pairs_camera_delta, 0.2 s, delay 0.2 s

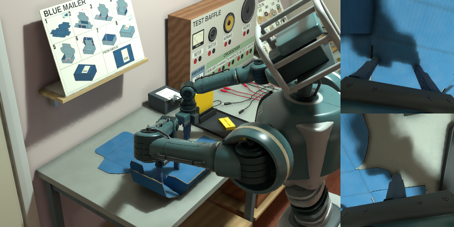R 69 93 1929, -1 88 47, 59 -37 72, 0. L -6 220 1716, 0 87 50, 61 -40 69, 89. Base. Camera 1858, -1 -87 -50

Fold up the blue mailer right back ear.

R: position x=-2 y=+10 z=+6 rotation rx=+0.1 ry=+0.0 rz=+0.0 grip=+1 | L: position x=+0 y=+14 z=+7 rotation rx=-0.5 ry=-0.1 rz=+0.0 grip=+1 | base forward=+0 left=+0 turn_left=+0.0
